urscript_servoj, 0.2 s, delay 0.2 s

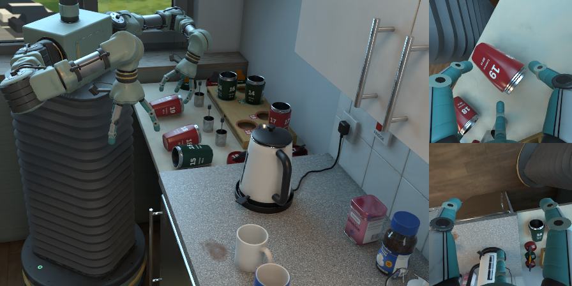R joints 106 55 -82 108 -125 136 95, 439 -299 1124, 0 0 -100, 0 100 0, 142, tips 0 -82 147, 71 41 147, -71 41 147. L joints 58 79 -63 127 -106 107 119, 276 315 946, -30 -32 -90, -33 92 -22, 108, tips 0 62 147, 54 -31 147, -53 -31 147. Torso joints 380. Base. Camera 1125 -1365 1827, -31 80 -51, 91 40 6
servoj([1.8561, 0.9665, -1.4387, 1.8832, -2.1839, 2.3712, 1.6500]) # right
rq_move(0) # right
set_thumb([0.000, -0.082, 0.147]) # right
set_index([0.071, 0.041, 0.147]) # right
set_middle([-0.071, 0.041, 0.147]) # right
servoj([1.0131, 1.3790, -1.1019, 2.2140, -1.8493, 1.8676, 2.0766]) # left
rq_move(61) # left
set_thumb([0.000, 0.062, 0.147]) # left
set_index([0.054, -0.031, 0.147]) # left
set_middle([-0.053, -0.031, 0.147]) # left
set_torso([0.380])
set_base([0.000, 0.000, 0.0000])

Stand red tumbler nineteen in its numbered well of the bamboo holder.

servoj([0.9217, 1.3641, -1.1338, 2.2512, -1.8859, 1.7450, 2.1502]) # left
rq_move(78) # left
set_thumb([0.000, 0.057, 0.147]) # left
set_index([0.050, -0.029, 0.147]) # left
set_middle([-0.050, -0.029, 0.147]) # left
set_base([0.000, 0.000, 0.0001])
